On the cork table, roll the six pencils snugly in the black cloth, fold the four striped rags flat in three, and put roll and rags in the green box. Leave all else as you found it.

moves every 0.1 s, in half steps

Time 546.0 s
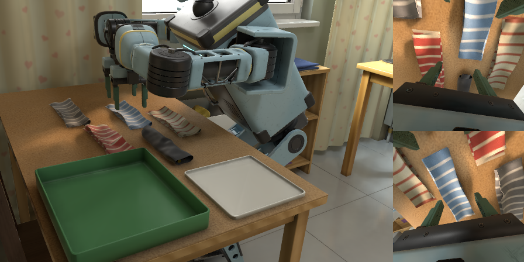C524 R444611562501600501407501463074e418567634 L455610534500600500592500538075e488562465

B499503502
B498509505
B496516508
R503498497 B495522512
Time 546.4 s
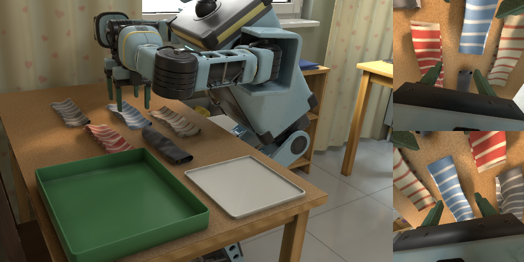C524 R447612556501600500408502461074e419567629 L459610528500600500592500540075e492562461

B493526515
B492530517
R500500500 B492533518
B492534519
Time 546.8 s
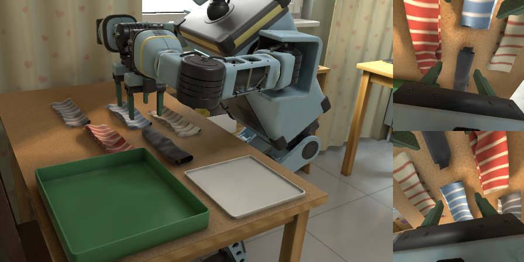C524 R457611540501600501410501456074e425567612 L470610513500600500590500545075e506562448

B491535519
B491534519
B492532518
B493528516
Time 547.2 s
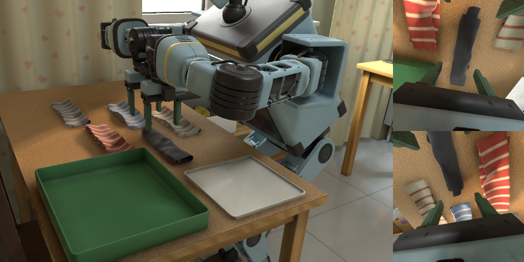C524 R468611525501600501412501452074e433566593 L482610498500600500587500549075e523562434

B494524513
B496519510
B497514508
B498507504
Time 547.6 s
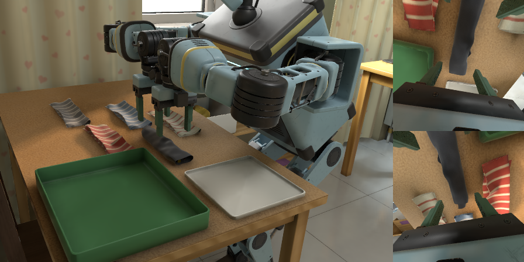C524 R476611514501600501414501449074e438566582 L491610489500600500585500552075e533562426

hold
hold
hold
hold
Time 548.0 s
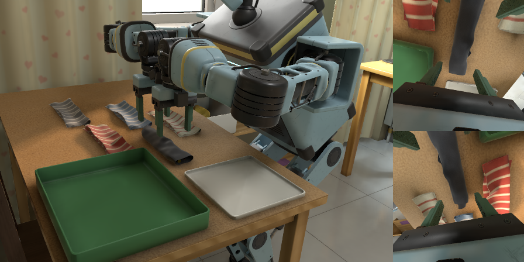C524 R476611515501600501414501449074e438566582 L491610489500600500585500552075e534562426

hold
hold
hold
R500518500 L500518500
R501534498 L501534498
